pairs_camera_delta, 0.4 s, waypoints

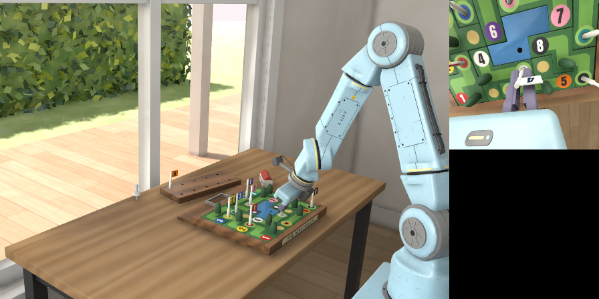R 166 154 1375, -37 74 57, 60 -28 75, 6. Base. Camera 1407, 5 -95 -31

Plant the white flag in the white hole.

position x=+0 y=+4 z=+1 grip=-2 | base forward=+0 left=+0 turn_left=+0.0
